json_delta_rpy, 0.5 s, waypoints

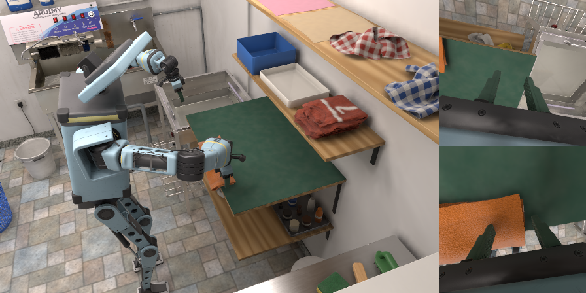R 473 -208 910, 1 7 -100, 1 -100 -7, 65. L 406 324 1063, 19 0 -98, 1 100 0, 42. Base. Camera 157 -1357 2092, 20 75 -64, 95 -30 -5

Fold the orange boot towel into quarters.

{"right": {"position": {"x": 0.8, "y": 5.2, "z": -7.0}, "rotation": {"roll": 0.5, "pitch": -0.3, "yaw": 0.0}, "grip": 0.46}, "left": {"position": {"x": -0.3, "y": -0.1, "z": -0.1}}, "base": {"forward": -0.2, "left": 0.0, "turn_left": 0.0}}
